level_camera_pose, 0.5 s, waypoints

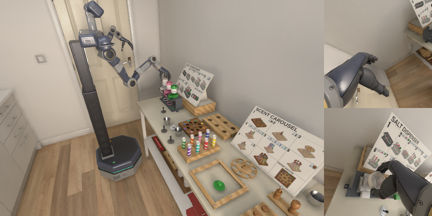R 9 574 1511, 0 100 1, 99 0 11, 51, tips 15 14 124, 24 80 125, 6 79 125, -10 41 57, -21 40 52. L -395 338 1849, 0 100 0, -92 0 -40, 96, tips 15 12 123, 21 -106 124, 4 -106 125, -13 -107 122, -28 -104 102. Base. Camera 803, -2 51 86, 100 4 0
R502643628500600501599500511051t500500500i500500500m500500500r500500500l500500500 L401585712500600500408500460096t500500500i500500500m500500500r500500500l500500500 B500500500

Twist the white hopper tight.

R502643628501600500573499432036t502522496i499488498m500488497r499503499l500501499
